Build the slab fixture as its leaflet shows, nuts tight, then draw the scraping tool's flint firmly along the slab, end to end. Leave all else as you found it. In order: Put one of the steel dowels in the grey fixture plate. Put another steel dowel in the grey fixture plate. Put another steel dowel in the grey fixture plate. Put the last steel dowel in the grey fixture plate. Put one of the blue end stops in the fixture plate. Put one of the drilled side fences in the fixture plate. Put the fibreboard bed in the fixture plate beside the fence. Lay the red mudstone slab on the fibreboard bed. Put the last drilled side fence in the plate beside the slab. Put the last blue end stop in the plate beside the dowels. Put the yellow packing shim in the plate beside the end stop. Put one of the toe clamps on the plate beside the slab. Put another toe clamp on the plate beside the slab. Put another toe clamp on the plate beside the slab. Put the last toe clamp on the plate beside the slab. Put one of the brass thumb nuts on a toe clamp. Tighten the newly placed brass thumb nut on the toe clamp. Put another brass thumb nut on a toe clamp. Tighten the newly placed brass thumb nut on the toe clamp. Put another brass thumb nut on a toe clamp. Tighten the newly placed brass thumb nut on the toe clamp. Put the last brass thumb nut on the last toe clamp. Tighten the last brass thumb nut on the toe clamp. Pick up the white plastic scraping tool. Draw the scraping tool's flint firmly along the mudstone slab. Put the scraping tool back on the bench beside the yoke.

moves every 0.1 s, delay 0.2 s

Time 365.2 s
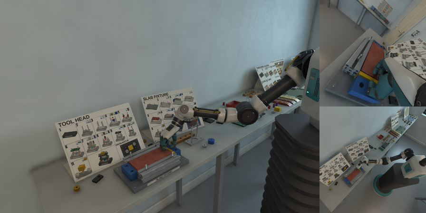C520 R506647490491599493418489444010t518529607i518565608m506543574r490539565l479539559e604595485

R500459499
R501464499
R500477499
R501490499
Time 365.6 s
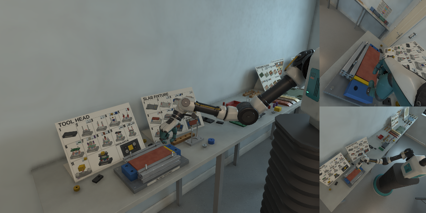C520 R506634490491599494418489444010t518529607i518565608m506543574r490540566l479539560e604595485

hold
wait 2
Rt500499501i500501502m500500501
Rt501493509i499509511m499501512
Rt501480517i500523517m499512533
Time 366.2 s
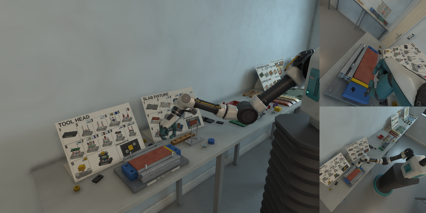C520 R506632490491599494418489444010t518529607i518565608m506543574r490540566l479539560e604595486

Rt501467516i503533514m499542547
Rt499468508i506530505m500555539
Rt497478500i503516499m501546518
Rt497490498i504506498m501528502
